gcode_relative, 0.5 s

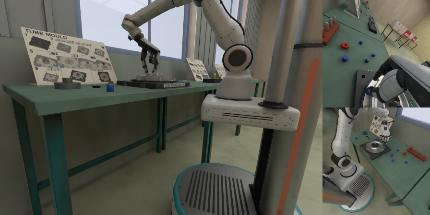R 559 -154 914, 0 0 -100, -76 -65 0, 13, tips 25 42 176, 25 89 178, 9 64 89, -14 61 79, -31 60 72. Base. Camera 135 793 888, 33 -92 -21, -94 -34 3

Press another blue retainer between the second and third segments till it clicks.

G91 G1 X-28.9 Y-136.2 Z-1.2 A-0.1 B0.0 C-11.6 S28.5
M100 (thumb) -3.1 -9.9 0.1
M100 (index) -2.2 10.7 0.1
M100 (middle) -1.0 -2.3 14.6
M100 (ring) 0.5 -2.1 11.0
M100 (little) -0.3 -2.2 9.1
